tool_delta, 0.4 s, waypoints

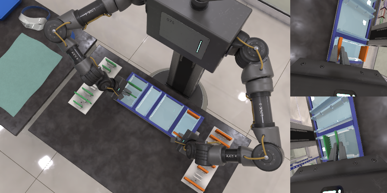R -76 1398 499, 54 84 2, -53 35 -77, 5. L 185 1386 266, -22 86 46, 54 -29 79, 9. Base. Camera 1454, 1 95 32, 100 -1 0

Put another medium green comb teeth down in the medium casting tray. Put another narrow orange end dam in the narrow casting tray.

R498496509467499484495 L492503517526499512491
